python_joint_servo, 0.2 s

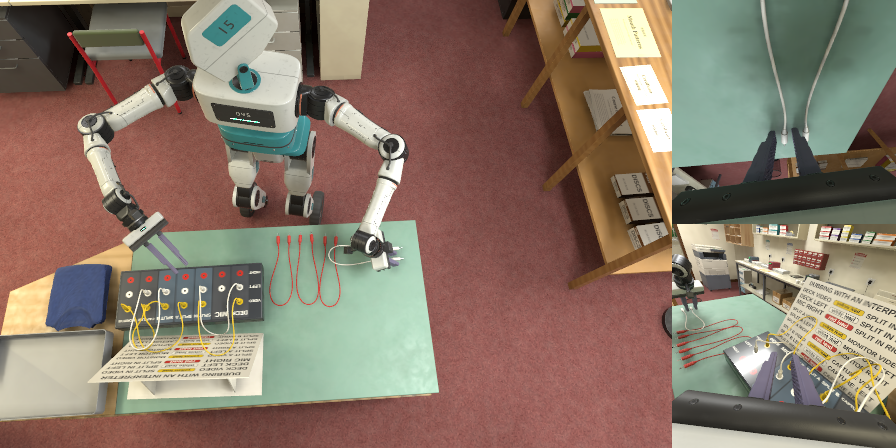R joints 91 46 -83 85 -68 40 -26, 654 -96 199, 50 71 -48, 82 -58 0, 26. L joints 108 59 -124 78 -102 90 -55, 467 568 16, -14 47 -87, -96 -30 0, 29. Torso joints 356. Base. Camera 962 401 1507, -37 -3 -93, -15 99 2
right.servo_j([1.587, 0.804, -1.454, 1.477, -1.179, 0.691, -0.445])
right.gripper.move(0.026)
left.servo_j([1.878, 1.026, -2.172, 1.357, -1.775, 1.569, -0.956])
left.gripper.move(0.029)
torso.move(0.356)
base.move(0.000, 0.000, 0.000)

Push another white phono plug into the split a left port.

left.servo_j([1.875, 1.018, -2.174, 1.349, -1.773, 1.574, -0.959])
left.gripper.move(0.000)
